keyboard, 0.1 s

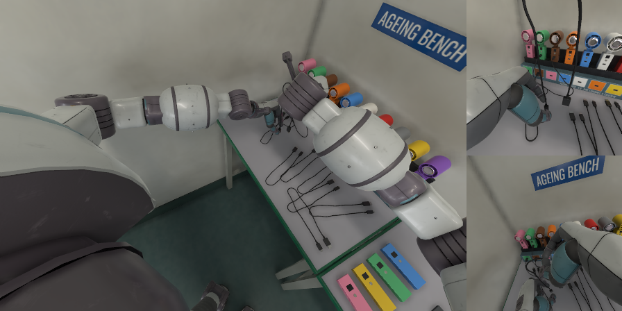R 215 446 569, -21 71 67, 95 0 30, 0, tips 24 49 133, 28 65 136, 9 56 78. L 194 647 593, 49 85 -18, -43 6 -90, 11, tips 21 -36 154, 23 -80 155, 9 -54 93. Base. Camera 742, 0 82 57, 100 0 0

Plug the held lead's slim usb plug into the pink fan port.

L> a2 f1 s3
